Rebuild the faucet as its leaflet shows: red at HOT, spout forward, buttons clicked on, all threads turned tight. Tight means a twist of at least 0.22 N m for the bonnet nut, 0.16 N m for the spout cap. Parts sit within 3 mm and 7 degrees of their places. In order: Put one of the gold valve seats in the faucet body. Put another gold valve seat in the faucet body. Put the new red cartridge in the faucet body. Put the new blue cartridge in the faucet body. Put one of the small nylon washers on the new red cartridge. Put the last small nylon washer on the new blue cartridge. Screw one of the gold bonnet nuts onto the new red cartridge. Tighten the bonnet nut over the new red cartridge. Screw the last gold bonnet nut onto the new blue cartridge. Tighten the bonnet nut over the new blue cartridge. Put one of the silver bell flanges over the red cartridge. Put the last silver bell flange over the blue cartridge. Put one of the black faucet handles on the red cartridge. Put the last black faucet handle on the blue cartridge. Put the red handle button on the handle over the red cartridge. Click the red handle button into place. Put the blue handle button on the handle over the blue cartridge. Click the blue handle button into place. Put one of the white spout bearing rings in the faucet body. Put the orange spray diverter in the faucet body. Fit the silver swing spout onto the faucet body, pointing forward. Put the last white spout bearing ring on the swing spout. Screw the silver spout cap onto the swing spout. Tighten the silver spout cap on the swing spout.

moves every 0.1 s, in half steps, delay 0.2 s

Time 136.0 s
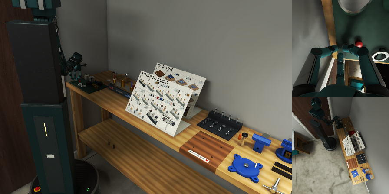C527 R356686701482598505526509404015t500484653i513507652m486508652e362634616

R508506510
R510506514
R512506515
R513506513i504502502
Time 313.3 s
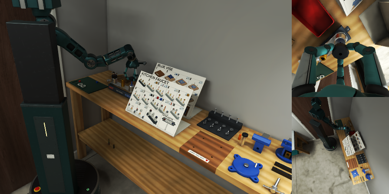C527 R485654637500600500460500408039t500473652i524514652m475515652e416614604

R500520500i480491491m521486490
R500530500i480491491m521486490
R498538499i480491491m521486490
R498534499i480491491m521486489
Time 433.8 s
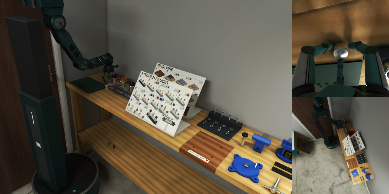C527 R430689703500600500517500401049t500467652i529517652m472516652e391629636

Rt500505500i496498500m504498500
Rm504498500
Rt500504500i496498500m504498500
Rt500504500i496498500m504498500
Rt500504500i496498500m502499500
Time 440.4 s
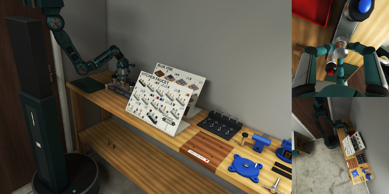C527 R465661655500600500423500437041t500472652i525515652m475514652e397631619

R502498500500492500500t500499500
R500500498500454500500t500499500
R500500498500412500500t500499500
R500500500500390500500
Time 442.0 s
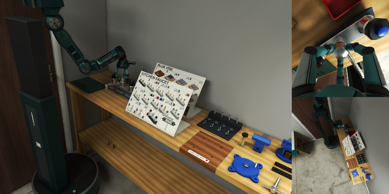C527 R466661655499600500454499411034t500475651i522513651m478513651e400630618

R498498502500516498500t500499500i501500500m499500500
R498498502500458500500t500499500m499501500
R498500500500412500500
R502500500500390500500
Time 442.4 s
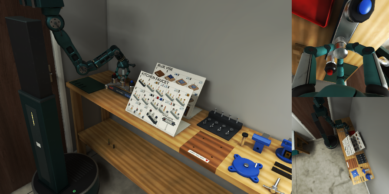C527 R466661655500600500427500432037t500473651i524514652m477513651e398631619

R502500500500386500500
R502498500500386500500
R500500502500394500500t500497501i501501500m500500501
R500500502502434500500t500501500i497498499m502499500
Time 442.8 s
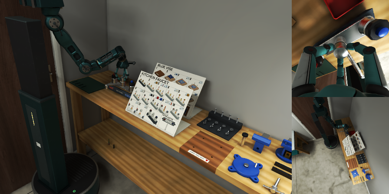C527 R466661655500600500496500400038t500473651i524514652m477513651e407626619

R500500500502486502500t500506498i491495497m508495497
R500500498500544500500t500512496i484491494m515491494
R500500500498588500500i485491493m515491493
R498498500500610500500
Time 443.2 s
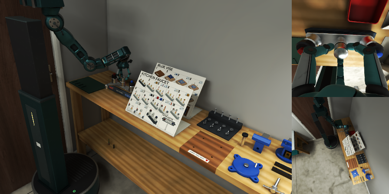C527 R466661655500600500530501405036t500474651i523513652m477513652e410624619

R498498500500616500500
R498498500500614500500
R498498500500606498500t500507497i489494495m511494495
R498498500500568498500t500502500i496498499m504498499
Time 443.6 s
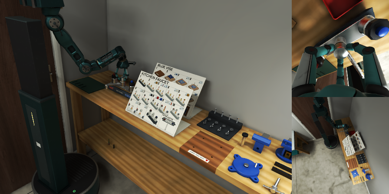C527 R466661655499600500454499411035t500475651i523513651m478513651e400630618

R498498500500518498500t500499500i501500500m499500500
R498498500500458500500t500499500m499501500
R498500500498412500500t500499500i501500500
R500500500500390500500
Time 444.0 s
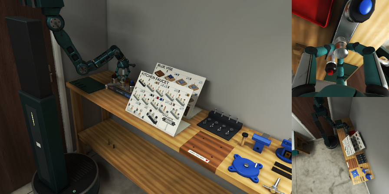C527 R466661655500600500427500432037t500474651i524514652m477513652e398631619

R502500500500386500500
R502500500502386500500t500500499
R502500500502394500500t500501501i498499500m501500501
R500498500500434500500t500501500i497498499m502499499
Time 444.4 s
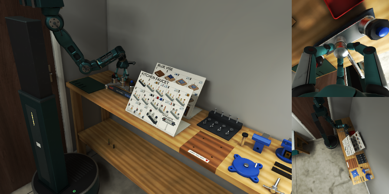C527 R466661655500600500496500400039t500473652i525514652m476514652e407626619

R500498500500486500500t500506499i491495497m509495497
R500500500500544500500t500510496i486492494m515492493
R500500500500588500500t500510496i485492493m515491493
R498498500500610500500
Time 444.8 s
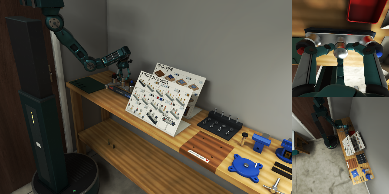C527 R466661655500600500530500405035t500475651i523513652m478513652e410625619

R498498500500614500500i487492494
R498498500500614500500
R498498500500606498500t500507498i490494496m510494496
R498498502500566498500t500502499i496498499m504498499
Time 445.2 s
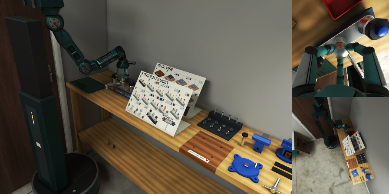C527 R466661655499600500454500411034t500475651i522513651m478512651e400630618

R498498502500518498500t500499500i501500500m499500500
R498500500500458500500t500499500
R498500500498412500500t500499500i501501500m499501500
R500500500500390500500t500499500m499501500
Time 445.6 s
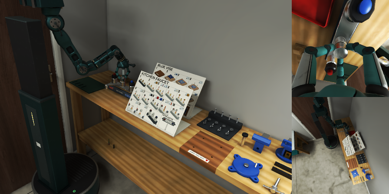C527 R466661655500600500426500432037t500474652i524514652m478513652e398631619

R502500500500386500500
R502500500500386500500i499499499
R502498500500394500500t500501501i498499500m500500501
R502498502502434502500t500502500i497498499m503498499
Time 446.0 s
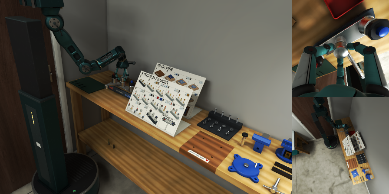C527 R466661655500600499496500400039t500472652i525514652m477514652e407626619

R500500502502484502500t500507498i491495497m509495497
R500500500500544500500t500511495i485491493m516491493
R498500500498590500500t500508497i487493495m513492495
R498500500500610500500t500505498i491495497m510494496
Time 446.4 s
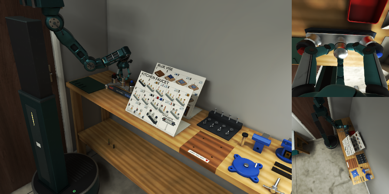C527 R466661655500600500530500405035t500475651i523513651m477513652e410624619

R498500500500614498500t500506498i490494496
R498500500500614498500t500507497i488493495m512493495
R498498500500608498500t500509497i487492494m514492494
R498498500500568498500t500510496i486492493m514492493
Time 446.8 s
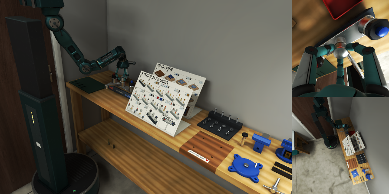C527 R466661655500600500454500411034t500475651i522513651m478513652e400630618

R498498502500526498500
Ri487492494
Rt500509497m513492494
R498498500500500500500t500507498i490494496m510494496
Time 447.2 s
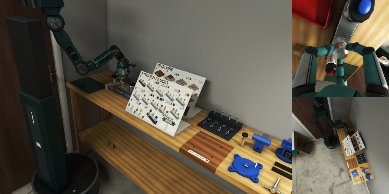C527 R466661655500600500423500437034t500475651i522513651m478512651e397631619

Rt500502499i496498499m504498499
R498500500500490500500t500499500i501500500m499500500
R498500500500452500500i501501500
R498500500500412500500t500498500i501501500m499501500
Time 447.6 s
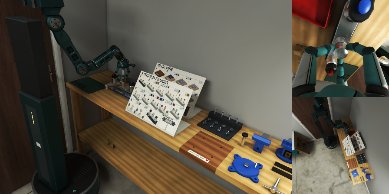C527 R466661655500600500424500435036t500474652i523513652m478513652e397631619

R500500500500392500500
R502500500500386500500t500500499i500500499
R502500500500386500500
R502500502500394502500t500501501i501500501m500500501
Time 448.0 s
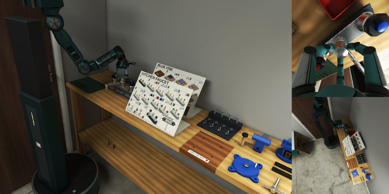C527 R465661655500600500486500401039t500472652i525514652m477513652e404628618

R502498502500434502500t500501500i497498500m503498499
R500498500500484500500t500506498i491495497m510494496
R500500498500544500500t500511496i484491493m516491492
R500500500500590500500m516491492
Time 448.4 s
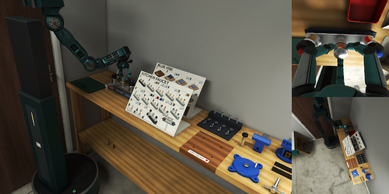C527 R466661655500600500533500406037t500474651i524514652m477513652e411623620

R500498500500610500500m515491493
R498498500500614498500
R498498500500614498500
R498498500500606498500t500507498i490494496m511494496
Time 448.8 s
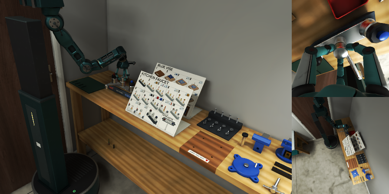C527 R466662655499600500463500407034t500475651i523513651m479512651e402629618

R498498500500566498500t500502499i496498499m504498499
R498498500500516498500t500499500i501500500m499500500
R498500500500456500500t500499500m499501500
R498500500498412500500t500499500i501501500
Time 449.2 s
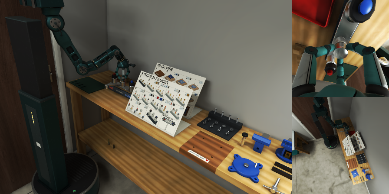C527 R466661655500600500424501435036t500474651i523514652m478513652e397631619

R500500500498392500500
R502500500500386500500
R502500500500386502500i499500499
R502498500502394502500t500499501i501500500
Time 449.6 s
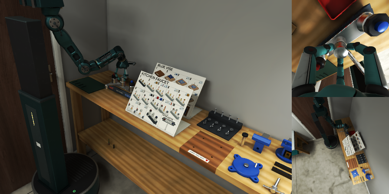C527 R465662655500600499485499401039t500473652i525514652m477513652e404628618

R502498502502434500500t500503499i494497498m506496498
R500500500500484500500t500509497i488493496m513493495
R500500500500544500500t500512496i484491494m517490493
R500500500500588500500
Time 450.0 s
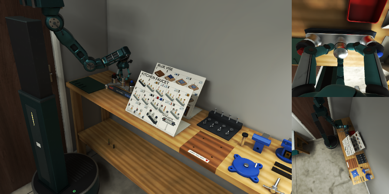C527 R466662655500600500533500406036t500474651i523513651m478513652e411623619

R500500500500610500500t500507497i489493495m513493494
R500500500500614500500t500506497i491495496m511494495
R498500500500614500500t500507497i489494495m512493494
R498500500500606498500t500506498i491495497m510494496
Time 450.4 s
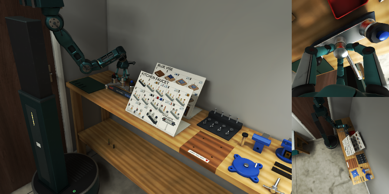C527 R466662655499600500463500407034t500475651i523513651m478512652e402629618

R500498502500566498500t500502499i497498499m503498499
R500498502500516500500t500499500i501500500m499500500
R498500500500456500500t500499500i501501500m499501500
R498500500500410500500t500499500m499501500
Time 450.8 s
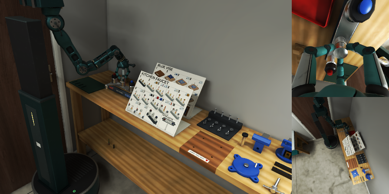C527 R466661655500600500424500435036t500474651i524514652m478513652e397631619

R500500500500390500500
R502500500500388500500
R502500500500386500500
R502500500500394500500t500500501i501501500
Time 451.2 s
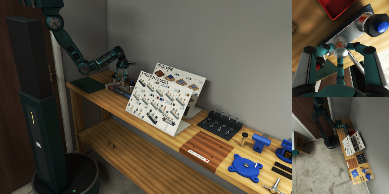C527 R465662655500600500486500401039t500472651i525514652m477513652e404628618

R502498500502434502500t500501500i498499499m503498499
R500498500502484502500t500506498i491495497m510494496
R500500500500544500500t500510496i485491494m516491493
R500500500498590500500t500510496i485491494m516491492
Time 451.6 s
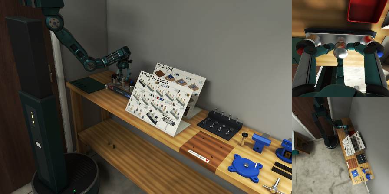C527 R466661655500600501534501406037t500474651i524514651m477513652e411623619

R500500500500610500500
R498500500500614498500m515491493
R498500500500614498500i487492494
R500500502500606500500t500507498i490494496m511493495
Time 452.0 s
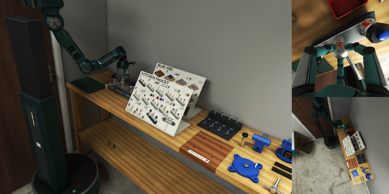C527 R466662655500600500463500407035t500474651i523513651m478513652e402629618

R500498502500566500500t500502500i496498499m504498499
R498498500500516498500t500499500i501500500m499500500
R498500500500456500500t500498500m499501500
R498502500500412500500
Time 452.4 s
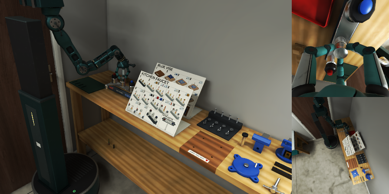C527 R466661655500600500424500435037t500474652i524514652m477513652e397631619

R500500500500390500500
R502500500500386500500
R502500500500386500500
R502500502500394502500t500500501i499500501
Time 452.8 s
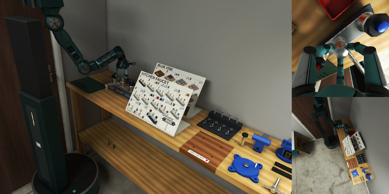C527 R465662655500600500486500401039t500472651i525514651m477513652e404628618

R502498502500434502500i499499500m502499499
R500498500502484500500t500505499i492495498m509495497
R500500498500544500500t500510496i486492494m515491494
R500500500500590500500t500511496i486492494m516491493
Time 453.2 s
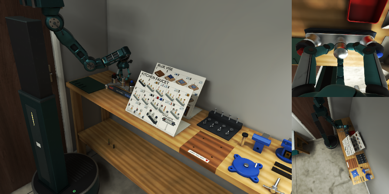C527 R466662655500600500534500406037t500473652i523513652m477513652e411623619

R498500500500610500500t500505498i492495496m510494496
R498498500500614498500t500505498i491495496m511494495
R498498500500614500500t500507497i489494495m512493494
R498498502500606498500t500506498i491495496m510494496
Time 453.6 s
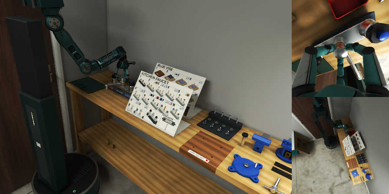C527 R466662655500600500463500407034t500475651i522513651m478513652e402629618

R498498502500566498500t500502499i497498499m503498499
R498498500500516498500t500499500i501500500m499500500
R498500500500456500500t500498500m499501500
R498500500498412500500i501501500m499501500
